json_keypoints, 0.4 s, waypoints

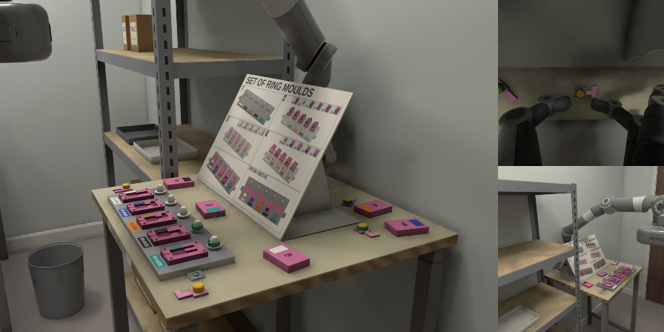R 752 87 36, 0 1 -100, 6 100 1, 32, tips 0 -29 158, 30 123 158, 0 26 160, -30 125 157. Base. Camera 95 -827 376, 45 85 -28, 89 -46 0
{"arm": {"points": [752.3, 86.0, 156.0, 750.7, 61.1, 35.8, 753.6, 112.8, 36.2], "thumb": [0.0, -28.9, 158.0], "index": [30.3, 123.3, 158.3], "middle": [0.0, 26.2, 159.9], "ring": [-30.3, 125.0, 156.5]}, "base": [0.0, 0.0, 0.000]}

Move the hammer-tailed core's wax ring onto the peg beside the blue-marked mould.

{"arm": {"points": [752.1, 85.7, 152.3, 750.9, 61.2, 32.0, 753.7, 112.6, 32.5], "thumb": [0.0, -29.1, 157.5], "index": [30.3, 125.5, 156.8], "middle": [0.0, 25.7, 159.5], "ring": [-30.3, 124.2, 156.4]}, "base": [-0.2, 0.0, 0.000]}
